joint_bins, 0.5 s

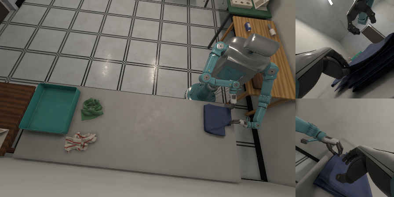R joints 73 4 -96 113 14 -85 97, 392 129 938, 17 25 -95, 93 28 23, 46, tips 15 16 124, 21 77 125, 4 77 125. L joints 32 33 -25 56 135 -70 -106, 523 210 864, 28 -72 -63, -23 59 -78, 1, tips 16 -40 123, 21 -55 124, 4 -56 124. Torso joints 324. Base. Camera 1213 -471 2195, -37 -12 -92, -44 89 6

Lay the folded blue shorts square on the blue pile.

128 128 128 128 128 128 128 123 128 128 128 128 128 128 128 128 128 130 147 110 165 103 159 164 20 128 132 129 128 124 129 128 126 129 128 128 128 128
